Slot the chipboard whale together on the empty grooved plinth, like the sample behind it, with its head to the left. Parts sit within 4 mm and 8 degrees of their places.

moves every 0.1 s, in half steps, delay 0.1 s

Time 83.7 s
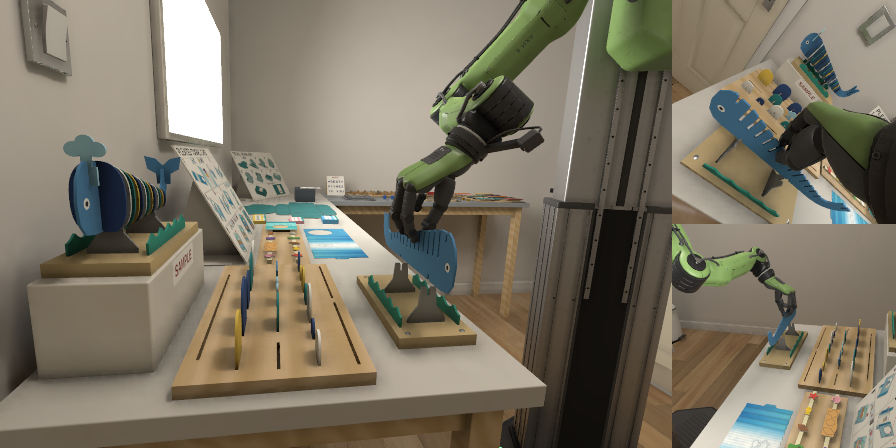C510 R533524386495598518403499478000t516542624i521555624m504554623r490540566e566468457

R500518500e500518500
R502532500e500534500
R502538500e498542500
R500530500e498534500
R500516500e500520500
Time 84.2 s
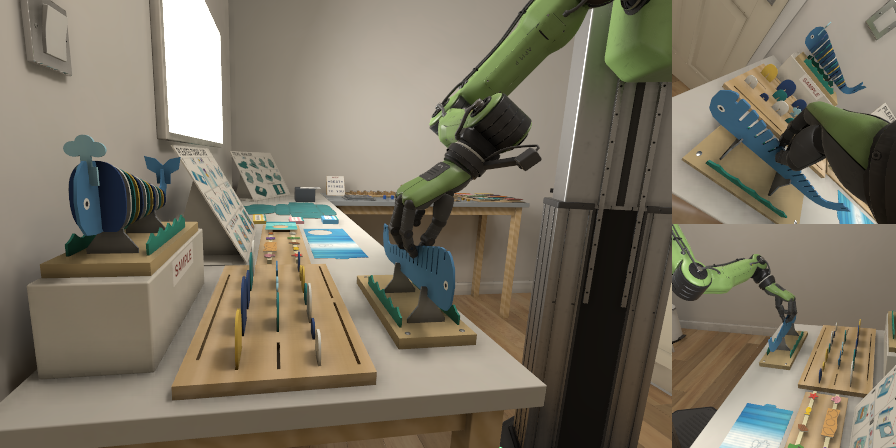C510 R533531386495598518403499478000t516542624i521555624m504554623r490540566e566474457

hold
hold
hold
hold
Rt499494500i500503500m500504500
Rt499496499i499503500
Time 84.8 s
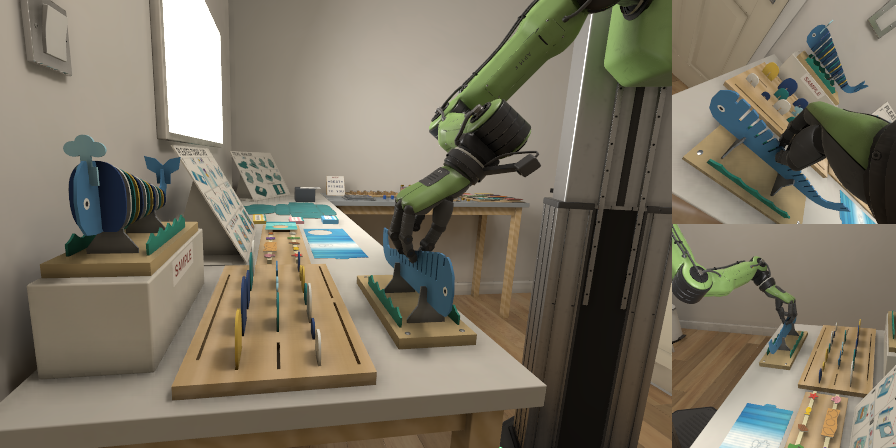C510 R533532386495598518403499478000t516542624i521555624m504554623r490540566e566476457

Rt500496499i499503500
Rt499497500i500503500m500504500
Rt499498501i501503501m500503501
Ri501501501m500502502
Ri500499501
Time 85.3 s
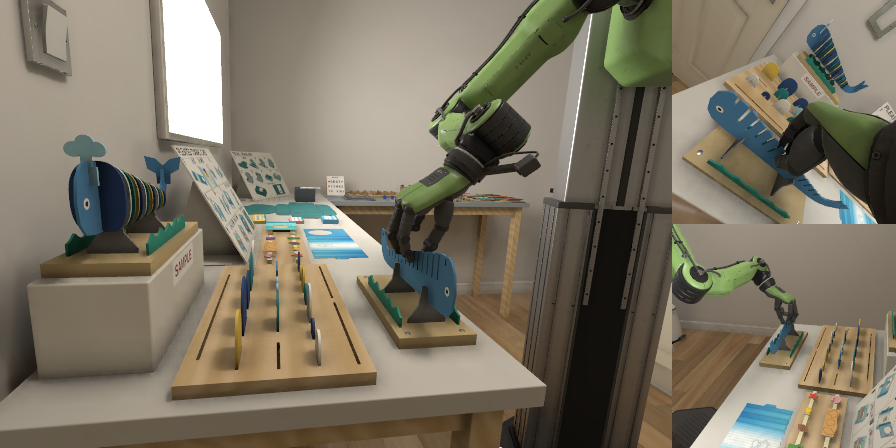C510 R533532386495598518403499478009t514536623i521560624m504560623r490540566e566476457

Ri500499501
hold
hold
hold
R500490500e500492500
